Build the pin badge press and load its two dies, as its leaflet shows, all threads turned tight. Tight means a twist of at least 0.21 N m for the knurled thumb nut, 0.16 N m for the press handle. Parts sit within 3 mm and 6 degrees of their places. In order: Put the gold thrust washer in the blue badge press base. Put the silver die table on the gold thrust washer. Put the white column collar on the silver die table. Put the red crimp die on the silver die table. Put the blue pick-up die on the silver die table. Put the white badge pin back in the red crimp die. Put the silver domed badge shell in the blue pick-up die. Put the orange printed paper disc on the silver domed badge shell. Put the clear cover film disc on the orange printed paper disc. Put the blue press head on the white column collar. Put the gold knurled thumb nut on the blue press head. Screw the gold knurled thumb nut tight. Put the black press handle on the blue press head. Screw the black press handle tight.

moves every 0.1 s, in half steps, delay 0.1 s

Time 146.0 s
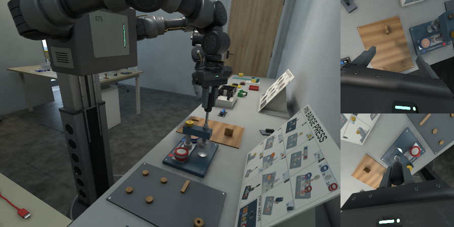C522 R539553401500600500409500459027e486466375 L552562463525589462416500446110e546471544

R498500500502612500500e500500498
R498500500502612500500e499502496
R498500500502612500500e500498498
R500500500502612498500e499502494
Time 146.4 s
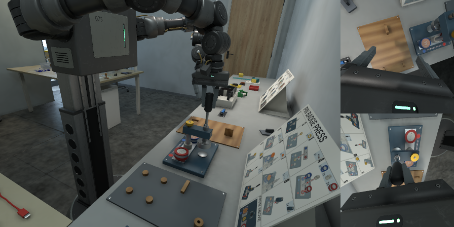C522 R539553401500600500407500537027e486465375 L552562463525589462416500446110e546471544

R500500500500612498500e499502496
R500500500500612498500e499504496
R500500500500614498500e499502496
R500500500500606498512
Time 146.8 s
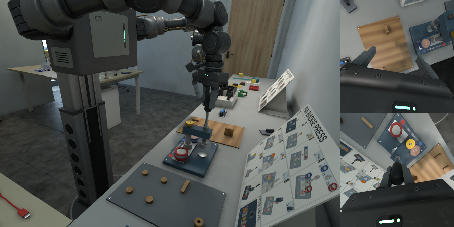C522 R539553402500600500461500592027e486466375 L552562463525589462416500446110e546471544

R500500500500568498500
R500500500500528498500
hold
hold
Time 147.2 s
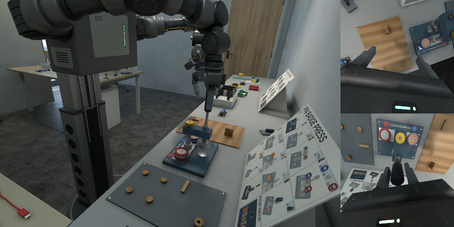C522 R539553401500600500511500599039e487467374 L552562463525589462416500446110e546471544

hold
R500500500500456500500e499486506
R498500500500412500500
R498498500500388500500
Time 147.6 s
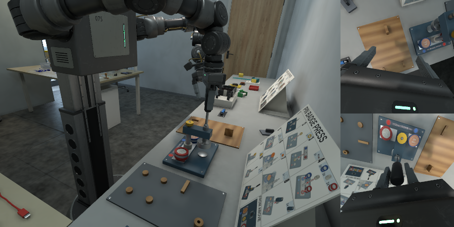C522 R539553402500600500491500600039e486467375 L552562463525589462416500446110e546471544

R498498500500388500500
R500500498500388500500e497470515
R500500498500388500500
R500498500500388500500
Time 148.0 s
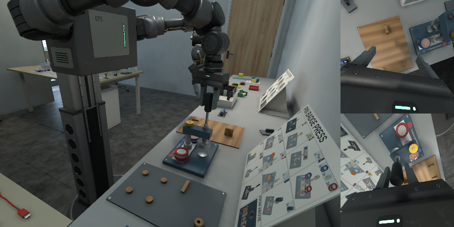C522 R539553401500600500423500563039e486461377 L552562463525589462416500446110e546471544

R500500502500388500500e498486509
R500500500500388498500e499490504
R498500498500388500500e498494500
R500498498500388500500e500498500
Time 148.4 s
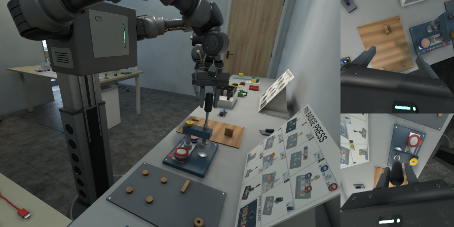C522 R539553402500600500401500489039e485458379 L552562463525589462416500446110e546471544

R500500500500388500500e500502498
R500500500500388498500e499502496
R500500500500386498500e500500500
R500498500500388500500e500500502
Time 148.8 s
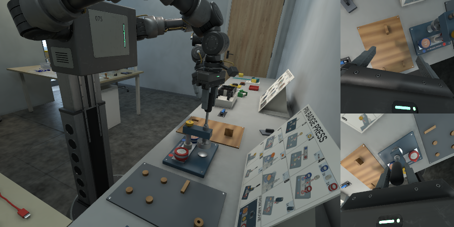C522 R539553402500600500438500422039e485458379 L552562463525589462416500446110e546471544

R500500500500388500500e500502500
R500500500500388500500e500502498
R500500500500388498500e502502500
R500500500500388498500e500498500
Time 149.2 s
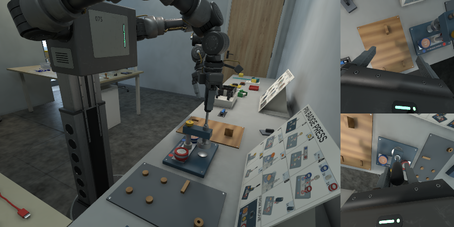C522 R539553402500600500512500401039e485458379 L552562463525589462416500446110e546471544

R498500500500388500500e500500500
R498498500500388500500e500500500
R500498500500388500500e500500500
R500500498500388500500e500498502
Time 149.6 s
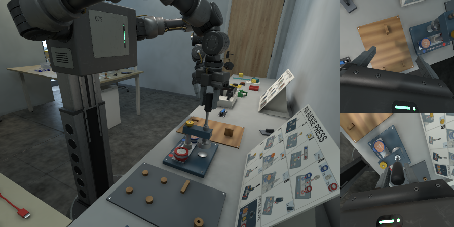C522 R539553402500600500579500439039e485457379 L552562463525589462416500446110e546471544

R500500500500386500500e500500500
R500500500500388500500e500502500
R500500500500396498500e500498500
R500500500500432500500
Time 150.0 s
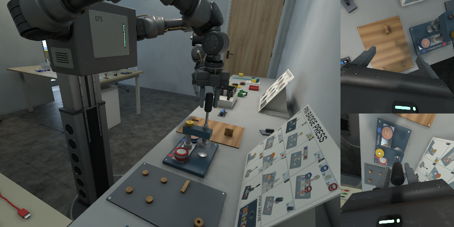C522 R539553402500600500599500514039e485457379 L552562463525589462416500446110e546471544

R500500500500472500500
hold
R500498498500500500478
hold
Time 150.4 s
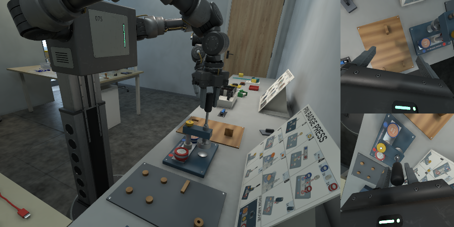C522 R539553402500600500594500534039e485457379 L552562463525589462416500446110e546471544

hold
R498500500
R498500500500508500500
R498500500500544500500
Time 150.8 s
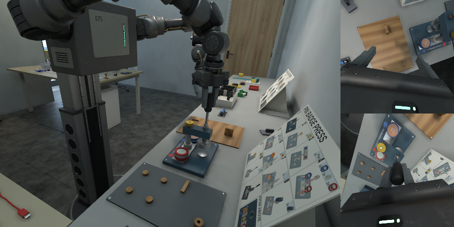C522 R539553402500600500594500534027e485457379 L552562463525589462416500446110e546471544

R498500500500584500500
R498500500500608500500
R498500500500612500500
R498500500500612500500
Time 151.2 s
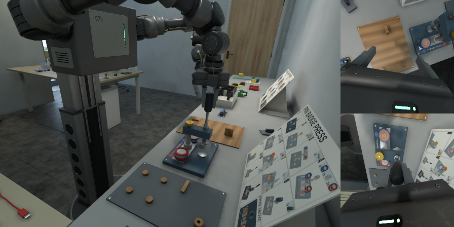C522 R539553402500600500597500476027e486460377 L552562463525589462416500446110e546471544

R498500500500612500500
R498500500500612500500
R498500500500612500500e501512496
R498500500500612500500e500500502
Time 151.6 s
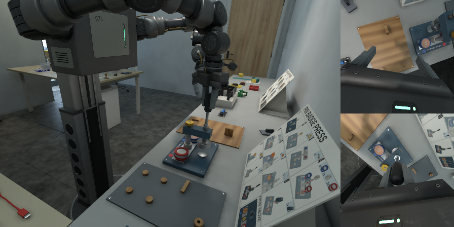C522 R539553402501600500551500414027e486465375 L552562463525589462416500446110e546471544

R498500500500612500500e501496504
R498500500500612500500e500502500
R498500500502612500500e500498498
R498500500502614500500e500498500
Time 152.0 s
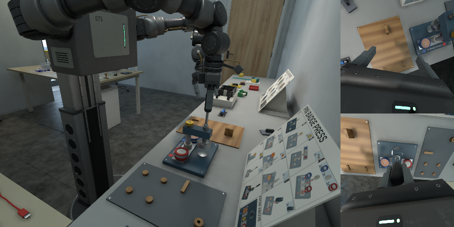C522 R539553402500600500475500403027e486466375 L552562463525589462416500446110e546471544

R498500500502612500500e502504500
R498500500502612500500e500500498
R498502500502612500500
R498502500502612500500e502506498
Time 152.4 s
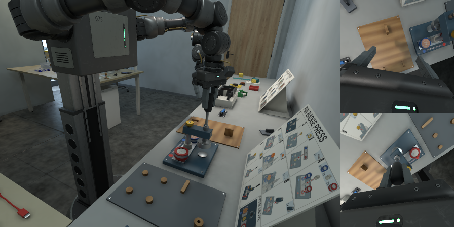C522 R539553402500600500413500451027e486465375 L552562463525589462416500446110e546471544

R498502500502612500500e500498498
R498502500502612500500e500498498
R498502500502612500500e499502496
R498502500502614500500e500500498
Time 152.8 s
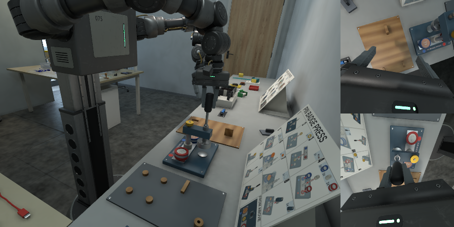C522 R539553402500600500404500527027e486466375 L552562463525589462416500446110e546471544

R498502500502614498500e499502494
R498502500500612498500e499504494
R498502500500612498500e499502496
R498502500500612498500e499504496
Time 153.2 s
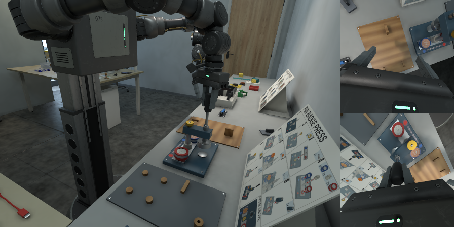C522 R539553402500600500452500588027e486466375 L552562463525589462416500446110e546471544

R498502500500604498512e500500498
R498500500500568498500
R500500500500528498500
hold
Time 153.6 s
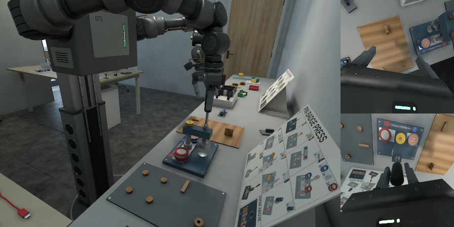C522 R539553402500600500510500600039e486466375 L552562463525589462416500446110e546471544

hold
hold
R500498500500454500500
R500498500500410500500e498476511
R500500500500390500500
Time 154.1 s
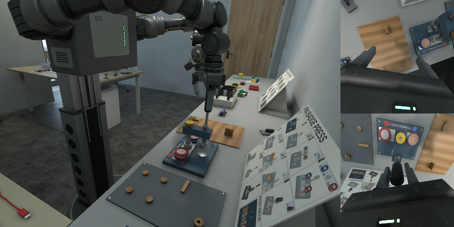C522 R539553402500600500500500600039e486466375 L552562463525589462416500446110e546471544

R498500500500388500500
R498500500500388500500e494470511
R500500498500388500500
R500500498500388500500e498484509
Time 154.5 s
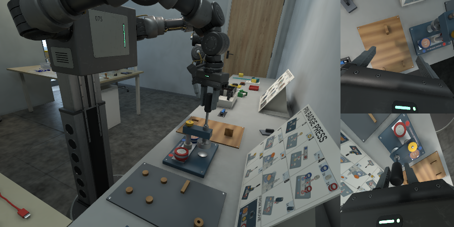C522 R539553402500600500429500571039e486460378 L552562463525589462416500446110e546471544

R500498500500388500500e498496500
R500498500500388500500e500502498
R500500500500388500500e500500500
R500500500500388498500e500498500
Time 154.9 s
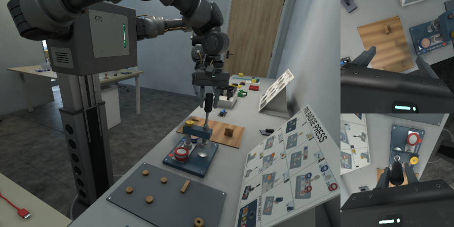C522 R539553402500600500400500499039e485458379 L552562463525589462416500446110e546471544

R500500500500388498500e500500498
R500500500500386500500e500502498
R500500500500386500500e500500500
R498500500500388500500e500500500
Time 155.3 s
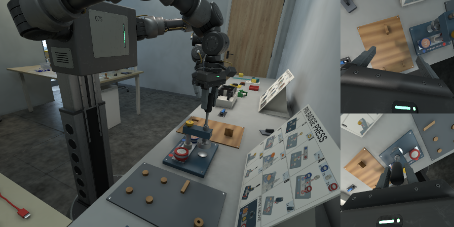C522 R539553402500600500431501428039e485458379 L552562463525589462416500446110e546471544

R498500500500388500500e500502498
R500500500500388498500e500500498
R500500498500388498500e500498500
R500498498498390500500e498496502
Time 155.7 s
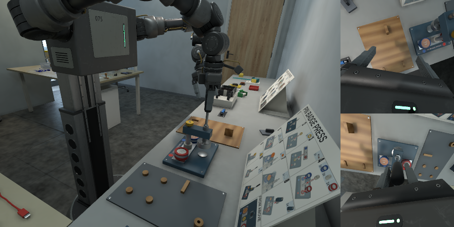C522 R539553402500600501503500400039e485458379 L552562463525589462416500446110e546471544

R500498500500388500500e503502504
R500500502500388500500e500502498
R500500500500388500500e500500500
R500500498500388500500e500498502
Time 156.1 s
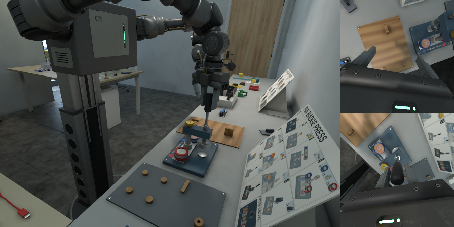C522 R539553402500600500573500432039e485458379 L552562463525589462416500446110e546471544

R500500500500388500500e498498498
R498500500500388500500
R500500500500396500500e498488509
R500498500500432500500
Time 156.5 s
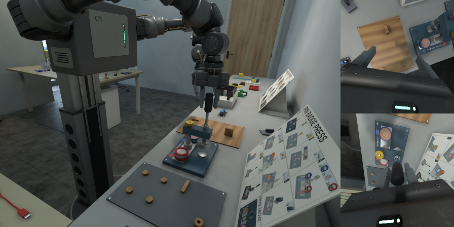C522 R539553402500600500600500505039e485457379 L552562463525589462416500446110e546471544

R498500500500472500500
R498500500
R500500500500500500478
hold
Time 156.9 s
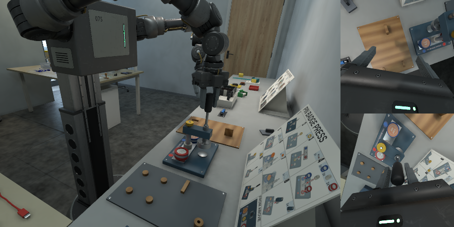C522 R539553402500600500594500534039e485456380 L552562463525589462416500446110e546471544

hold
hold
hold
hold
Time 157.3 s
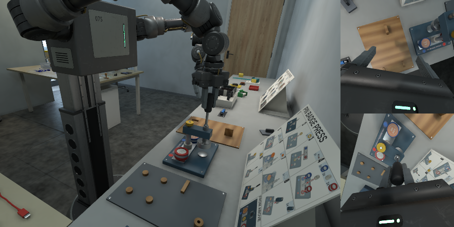C522 R539553402500600500594500534027e485456380 L552562463525589462416500446110e546471544

R498500500500508500500
R498500500500544500500
R498500500500584500500
R498500500500608500500
R498500500500612500500
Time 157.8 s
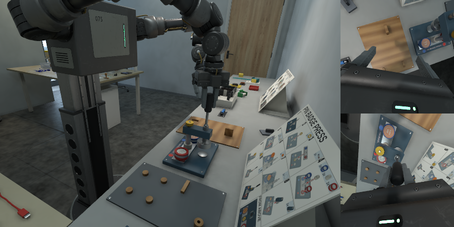C522 R539553402500600500600500506027e485457379 L552562463525589462416500446110e546471544

R498500500500614500500
R498500500500614500500
R498500500500614500500
R498500500500612500500e503520493
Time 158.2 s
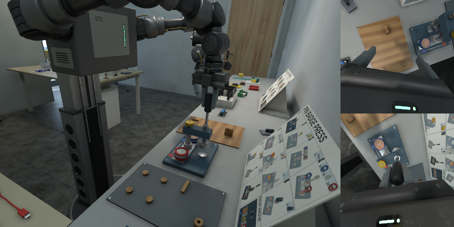C522 R539553402500600500574500433027e486463376 L552562463525589462416500446110e546471544

R498500500502612500500e504512497
R498500500502612500500e499500496
R498500500500612500500
R498500500500612500500e500504498
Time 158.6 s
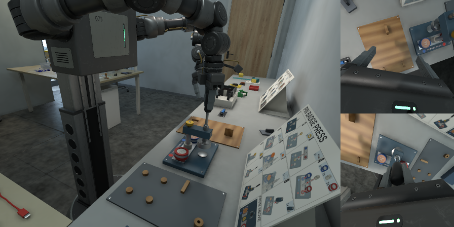C522 R539553401500600500504500400027e486466375 L552562463525589462416500446110e546471544

R498500500502612500500e500498500
R498500500502614500500e500498500
R498500500500612500500e500500500
R498500500502612500500e500498498
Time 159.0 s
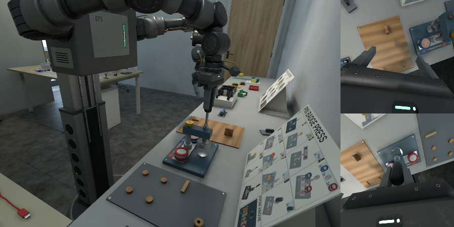C522 R539553401500600500432500427027e486466375 L552562463525589462416500446110e546471544

R498500500502612500500e499500496
R498500500500614500500e500502498
R498500500500614500500e500502498
R498500500500612500500e500502498
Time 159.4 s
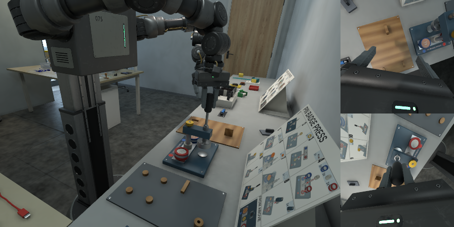C522 R539553402500600500400500498027e486466375 L552562463525589462416500446110e546471544

R498500500500612500500e500500500
R500500500500614500500e500502500
R498500500500614500500e500500500
R498500500500612498500e499502496
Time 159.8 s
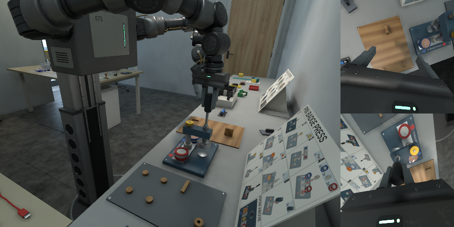C522 R539553402500600500428500570027e487466375 L552562463525589462416500446110e546471544

R498500500500612500500e497498496
R498500500500604500512e500500500
R498500500500570500500
hold
